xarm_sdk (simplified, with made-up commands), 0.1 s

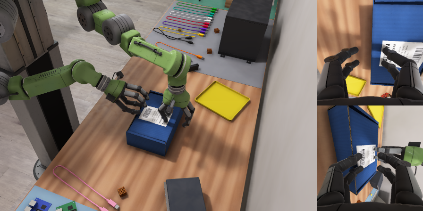R 457 -10 120, 83 24 -50, 50 8 86, 36, tips 18 -26 147, 18 26 147, -18 26 146, -18 -26 147. L 598 7 96, 7 1 -100, -99 -10 -7, 56, tips 18 36 146, 18 -36 146, -18 -36 147, -18 38 146. Base. Camera 827 -660 891, -29 63 -72, 90 44 3
right.set_servo_cartesian([456.8, -10.1, 120.0, 120.0, -2.9, 104.2])
right.set_gripper_position(240)
right.move_thumb(18.4, -25.9, 146.5)
right.move_index(18.4, 25.7, 146.6)
right.move_middle(-18.4, 25.5, 146.5)
right.move_ring(-18.4, -25.9, 146.7)
left.set_servo_cartesian([598.0, 7.4, 96.1, -175.8, 0.1, -84.5])
left.set_gripper_position(376)
left.move_thumb(18.3, 36.3, 146.2)
left.move_index(18.4, -35.5, 146.4)
left.move_middle(-18.4, -35.6, 146.6)
left.move_ring(-18.4, 37.6, 145.8)
base.move(0.0, 0.0, 0.0)

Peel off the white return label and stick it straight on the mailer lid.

right.set_servo_cartesian([455.5, -10.0, 120.3, 120.0, -2.8, 104.2])
right.move_thumb(18.5, -25.2, 146.2)
right.move_index(18.4, 25.8, 146.6)
right.move_middle(-18.4, 25.7, 146.4)
right.move_ring(-18.4, -25.8, 146.8)
left.set_servo_cartesian([596.7, 7.1, 92.8, -175.0, 0.0, -84.4])
left.set_gripper_position(377)
left.move_thumb(18.3, 35.9, 147.0)
left.move_index(18.4, -34.8, 146.7)
left.move_middle(-18.4, -35.5, 147.0)
left.move_ring(-18.4, 35.6, 146.7)
base.move(-0.1, 0.1, 0.0)
